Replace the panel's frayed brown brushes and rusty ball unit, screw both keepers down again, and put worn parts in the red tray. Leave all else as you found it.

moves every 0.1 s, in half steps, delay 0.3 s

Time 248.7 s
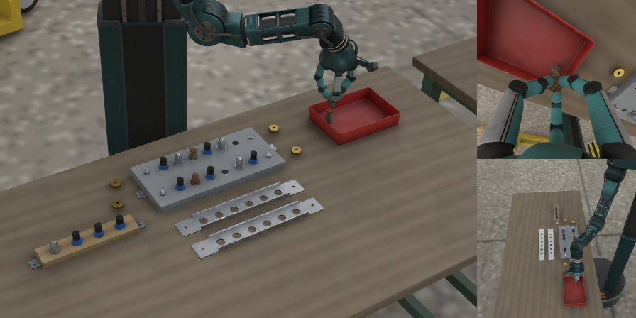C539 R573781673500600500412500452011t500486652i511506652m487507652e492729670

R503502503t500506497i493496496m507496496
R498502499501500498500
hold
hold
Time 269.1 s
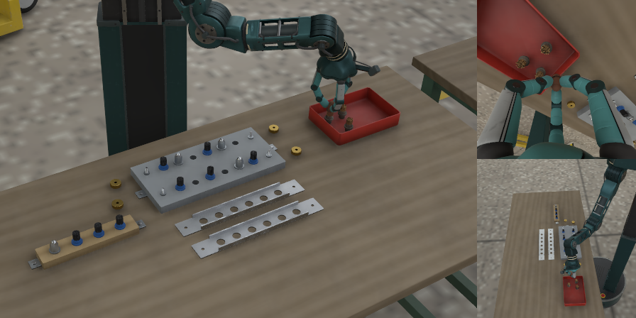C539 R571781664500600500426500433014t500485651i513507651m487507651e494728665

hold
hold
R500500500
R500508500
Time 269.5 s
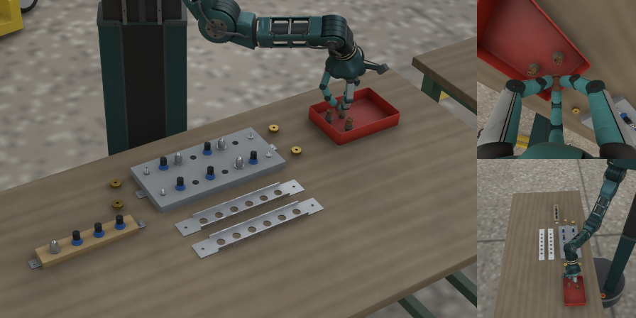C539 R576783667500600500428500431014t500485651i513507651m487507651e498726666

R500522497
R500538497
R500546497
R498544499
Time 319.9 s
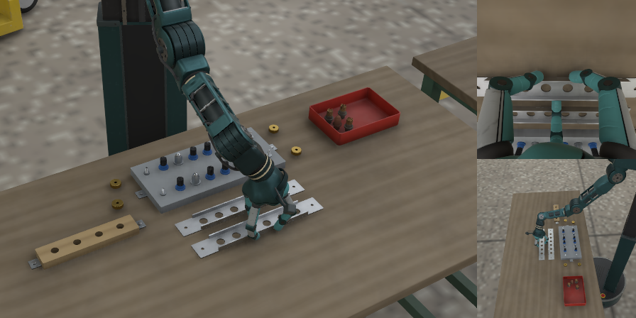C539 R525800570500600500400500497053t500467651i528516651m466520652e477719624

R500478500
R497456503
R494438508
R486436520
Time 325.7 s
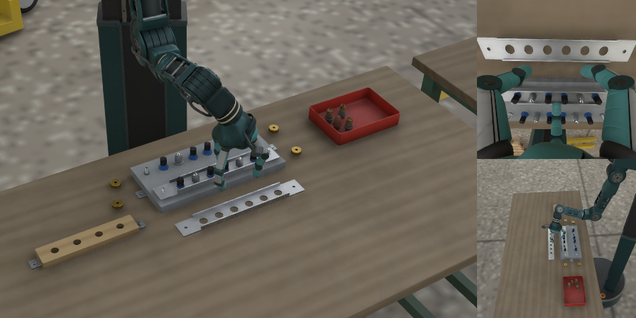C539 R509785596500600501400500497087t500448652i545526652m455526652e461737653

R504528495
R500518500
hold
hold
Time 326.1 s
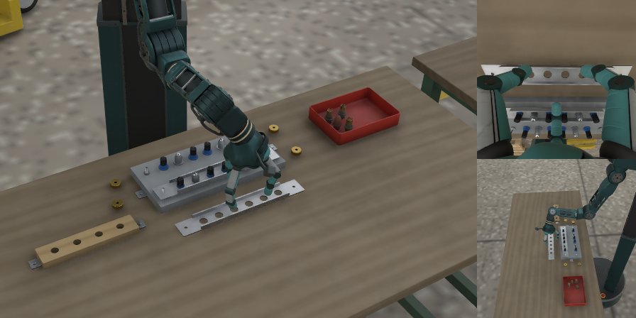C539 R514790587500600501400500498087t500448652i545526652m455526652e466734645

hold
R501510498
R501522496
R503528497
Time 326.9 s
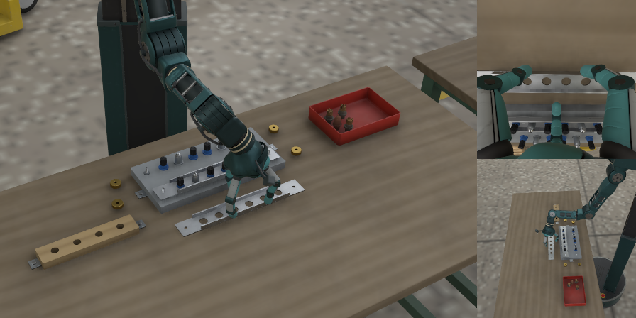C539 R514795587500600501400500498087t500448652i545526652m455526652e466734644

hold
hold
Rt500506500i495497500m505497500
Rt500511500i490494500m510494500
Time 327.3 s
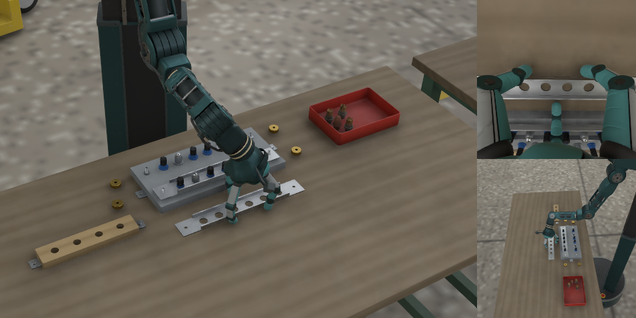C539 R515800587500600500400500498087t500448652i545526652m455526652e466733644

Rt500512500i489494500m511494500
Rt500512500i490494500m510494500
Rt500511500i490494500m510494500
Rt500499500i499500500m501499500
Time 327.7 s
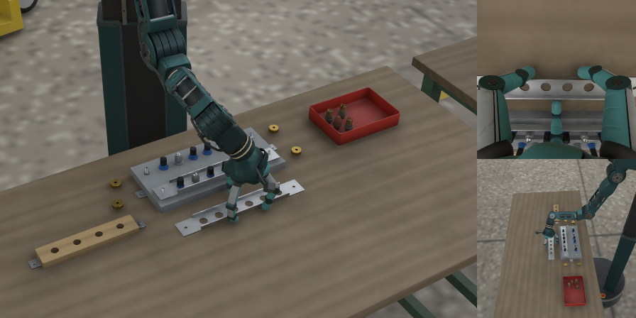C539 R515800587500600500400500498073t500455652i539522652m461522652e466733644

Rt500502499i496498499m506497498
Rt500506497i491495496m511493496
Rt500509497i488493496m514492495
R500500500t500508498
Ri491495497
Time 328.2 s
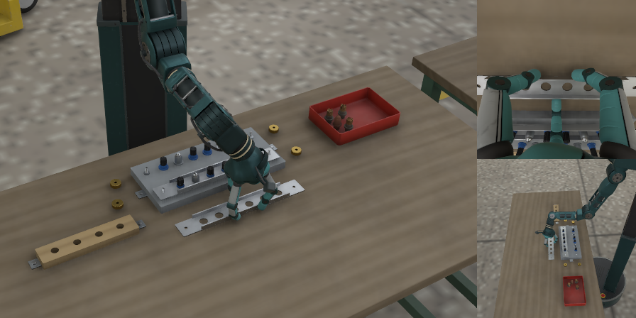C539 R515800587500600500400500498060t500462652i532518652m466520653e466733644

Rm513492496
hold
R500502500
hold
hold
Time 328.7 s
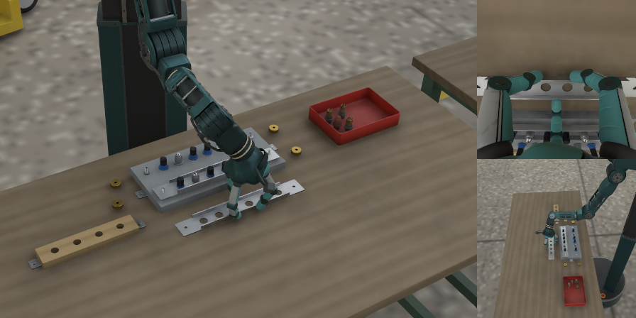C539 R515800587500600500400500498054t500466651i529517651m466519652e466733644

hold
hold
R500492500
R499478502
R497454503
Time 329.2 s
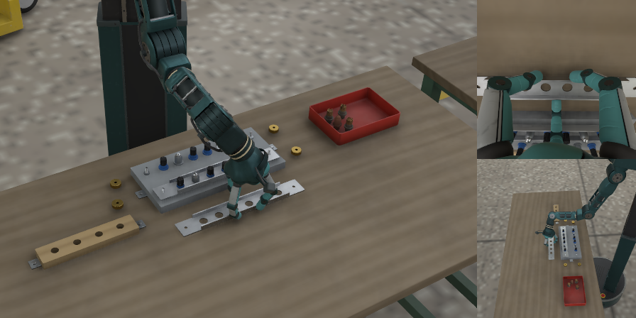C539 R515800587500600501400500498054t500466651i529517651m466519652e466733644

R494438508
R486436520
R478448536
R467468553
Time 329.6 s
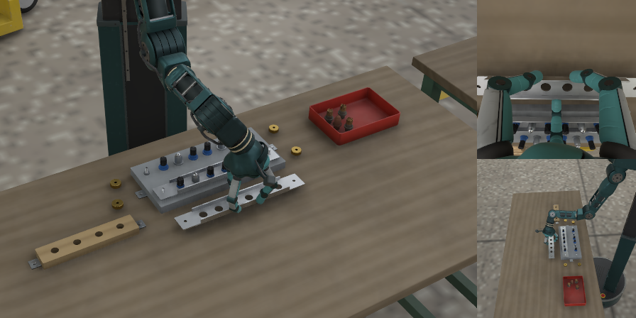C539 R514794587500600500400500497054t500466651i529516651m466520652e466734645

R456486570
R449496585
R444498591
R442498594
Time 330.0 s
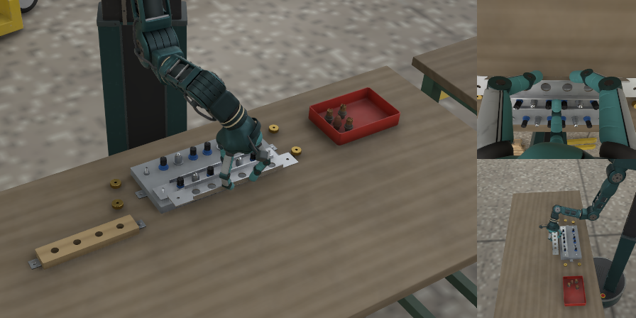C539 R509784596501600500400501498054t500466651i529516651m466520652e462737651

R443500593
R453502580
R461504564
R474510541
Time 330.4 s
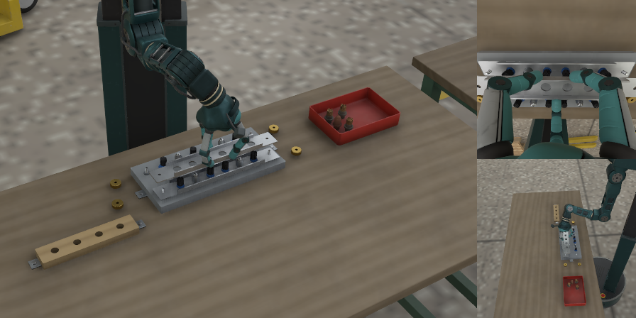C539 R497784615501600500400501498054t500466651i529516651m466520652e452741670

R487514523
R497510507
R499504502
hold
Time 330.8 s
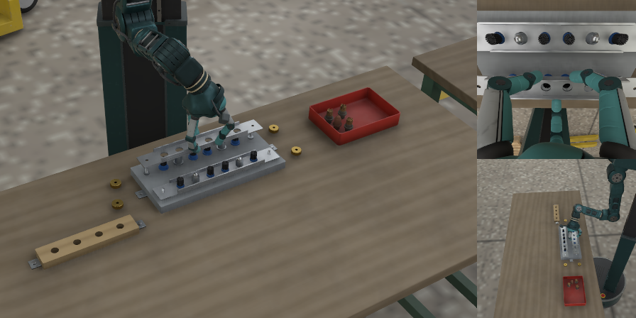C539 R490785627501600500400501498054t500466651i529516651m466520652e445740685

hold
R500502500
R500506500500498500500
R499508502
R499508502500498500500
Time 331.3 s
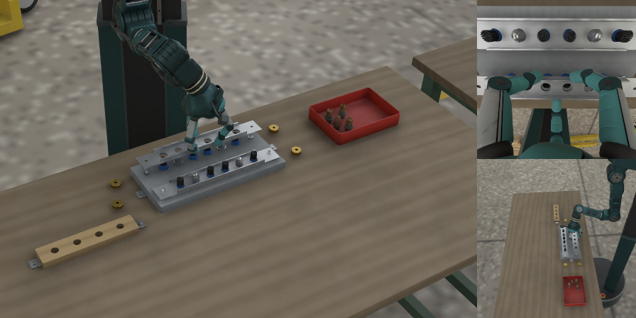C539 R490786627500600500400500498054t500466651i529516651m466520652e444740686

R499510502
R500510500
R500510500
R500510500
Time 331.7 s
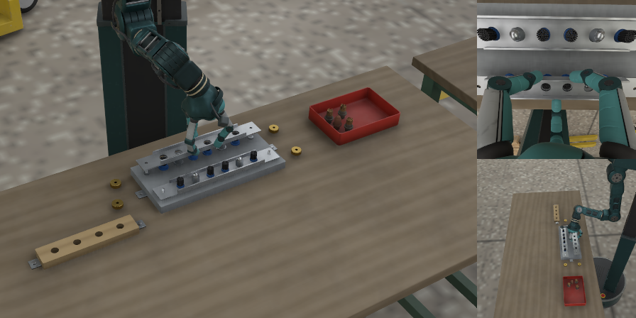C539 R489788628500600500400500496054t500466651i529516651m466520652e444740686

R500508500
R500508500
R500510500
R500510500
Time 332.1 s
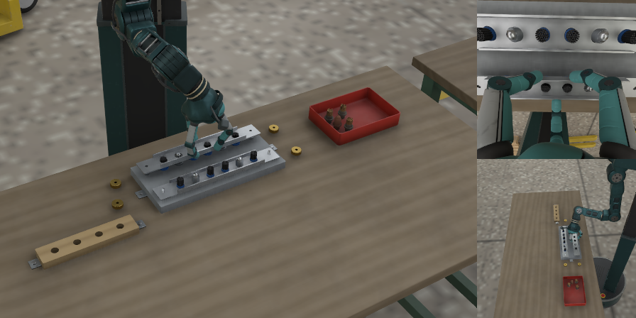C539 R489790628500600500400500496054t500466651i529516651m466520652e444740686

R500510500
R500510500
hold
R500502500
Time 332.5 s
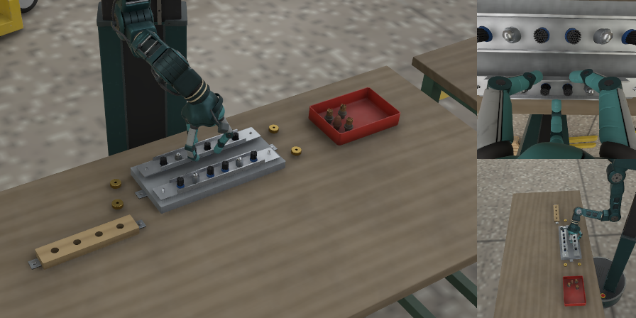C539 R489792628500600500400500496054t500466651i528516651m466520652e444740687

Rt500503499i494497498m512493497
Rt500496500i502501500m504498499
Rt500488501i511506501m495503500
Rt500486502i514508502m491505501
Rt500487501i514508501m491505500
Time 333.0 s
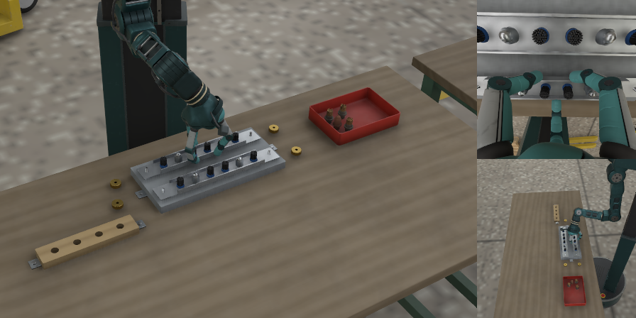C539 R490794627500600500400500496054t500466651i528516651m466520652e444740687

Rt500494500i507504500
Rt500498500i502501500m498501500
Rt500501500
hold
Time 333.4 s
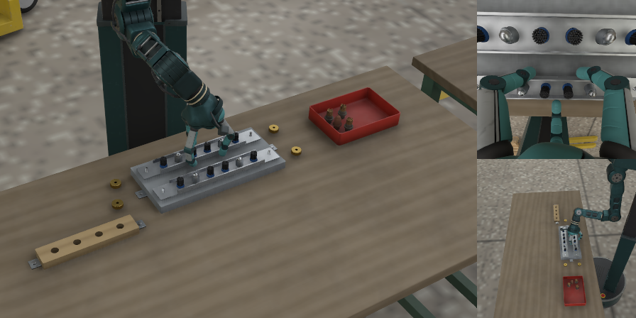C539 R490794628500600500400500496078t500452653i541524652m459524653e444740687

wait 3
R500486500t500506500i495497500m505497500
R496470499500504500500t500511500i490494500m510494500
R485460493500510500500t500512500i490494500m510494500
R470460486500516500500t500512500i490494500m511494500
R446470474500524500500t500512500i490494500m511494500
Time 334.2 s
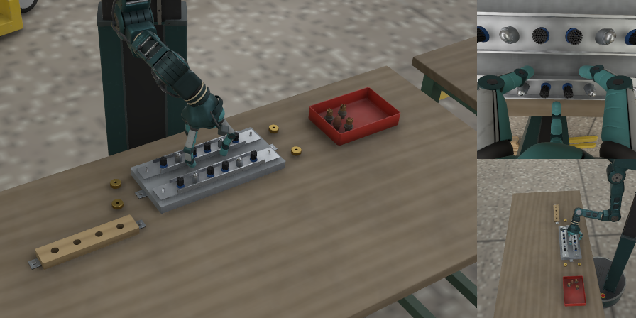C539 R489793628500600500400500496080t500452652i542524652m458524653e444740687

R428486465502530501500t500511500i490494500m510494500
R421496461500534503500t500503499i496498499m505497499
R419500460499536502500t500501500i499499500m502499500
R421500461499538502500t500501500i499500500m501499500
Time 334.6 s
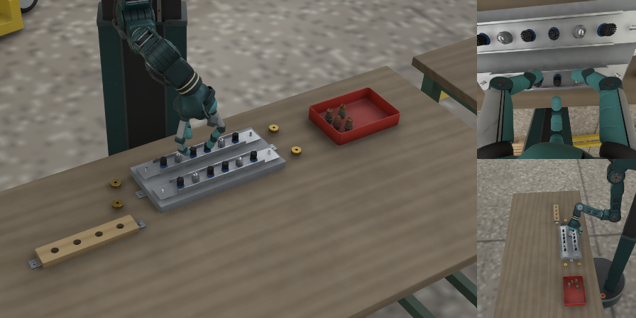C539 R485786625501600500400501505055t500465652i531518652m469518653e446739688

R419500463502536501500t500506499i494496498m506496498
R419500463502536501500t500501500i499499500m502499500
R419502460499536502500t500501500i498499500m503499500
R419504460499536502500t500504499i494497499m506496498
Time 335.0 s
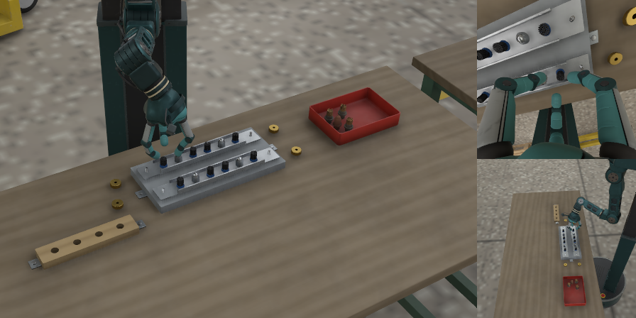C539 R466785616501600500406501533040t500472652i525515652m476514653e450740687

R421506461499532502500t500500501i500500501m499501501
R439518471500526503500m498501501
R457532480500520503500t500497501
R478536490499512502500m498501500
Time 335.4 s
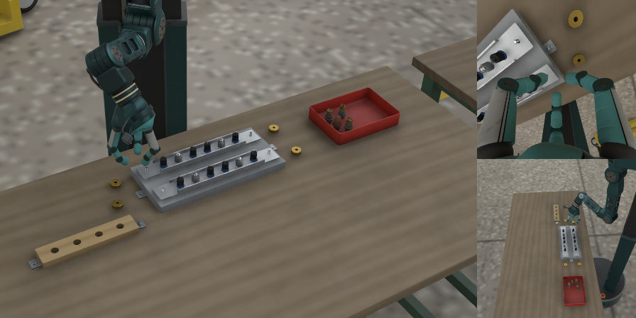C539 R449785608501600500417501556032t500475652i521512652m480512652e452740681

R493530497499506502500
R502518501
hold
hold
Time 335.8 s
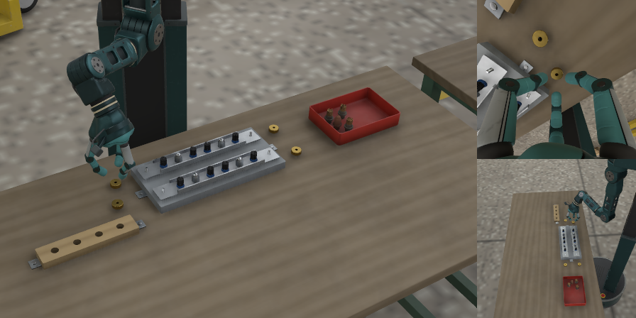C539 R439791604501600500427500568034t500474653i522513653m478512653e451741676

hold
R500510500
R500520500
R500526500
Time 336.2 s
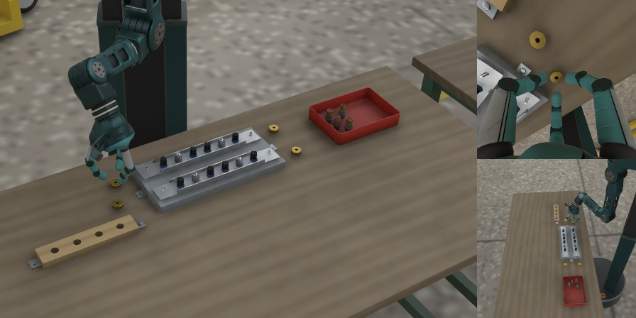C539 R439793604500600500427500569035t500474653i522513653m478513652e451741677

R500526500
R500522500
R500516500
R500508500
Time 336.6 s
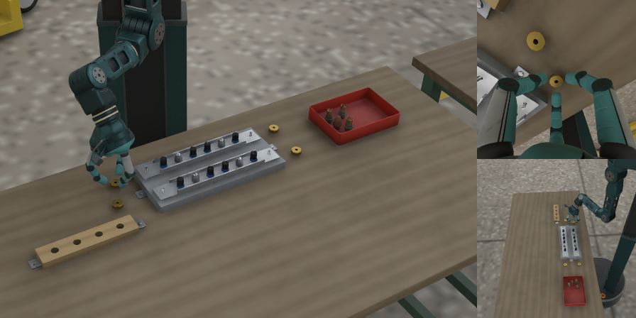C539 R439797604500600500427500569035t500474653i522513653m478513652e451741677

hold
hold
Rt500506500i495497500m505497500
Rt500511500i491495500m509495500
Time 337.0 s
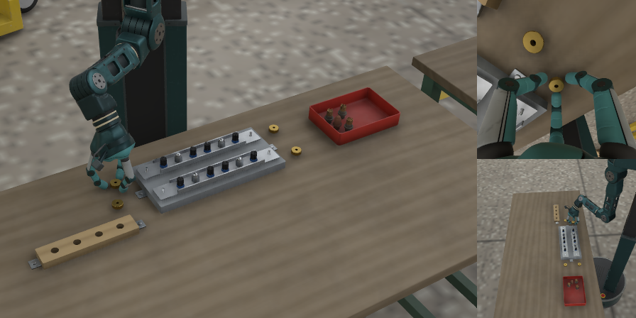C539 R439800604500600500427500569035t500474653i522513653m478513652e451741677

Rt500504498i495497498m504498498
Rt500501500i498499500m501499500
Rt500504498i496498498m504498498
Rt500510497i489494495m511494496
Rt500514495i484491492m516491492
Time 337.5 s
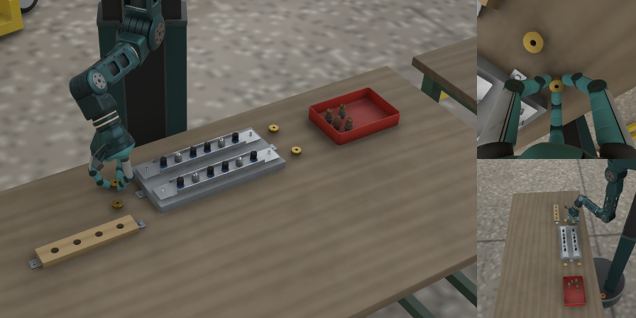C539 R439800604500600500427500569023t500481652i517510652m483510652e451741677

Rt500513494i483490491m517490491
Ri484491491
R500502500
hold
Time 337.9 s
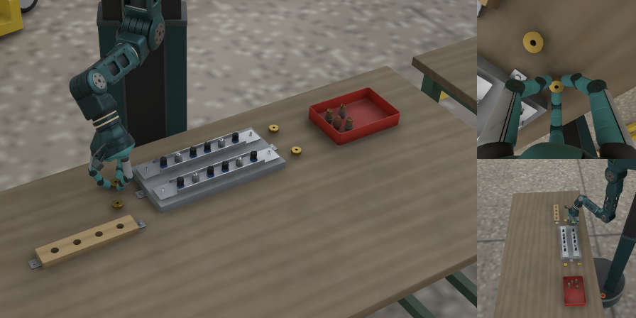C539 R439800604500600500427500569019t500483652i515509652m484509652e451741677

Ri485492492
hold
hold
R500486500500498500500
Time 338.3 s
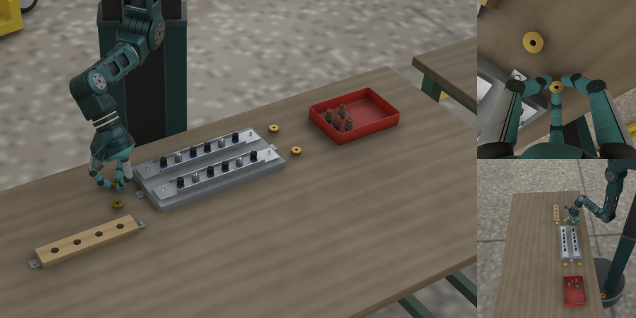C539 R439800604500600500427500569018t500484652i515509652m484509652e451741677

R500470500500492500500
R503458500500482500500
R506456502500472500500
R510458503500466500500
R515464507501464498500
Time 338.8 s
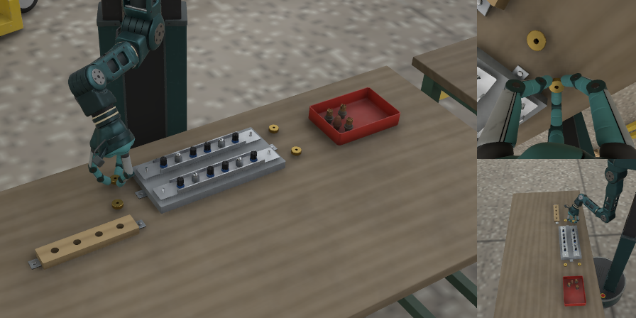C539 R439796604500600500425500566018t500484652i515509652m484509652e451741677

R522472508501464498500
R528478510500464500500
R531488512502464501500i485493492
R534494515501466498500i485493492
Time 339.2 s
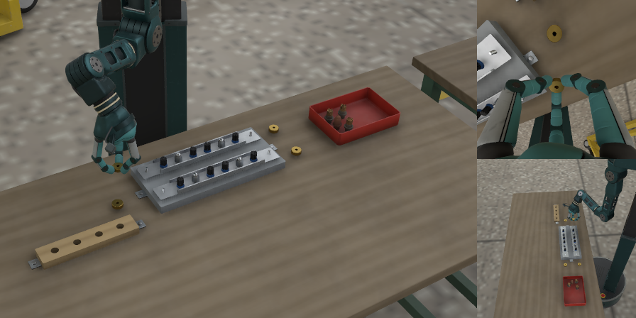C539 R442788605500600500411500545018t500484652i515509652m484509652e450741674

R536498516501466498500i484493492
R536502516500466500500i484493492
R537506515500466500500i484493492
R536510513501468498500i484493492
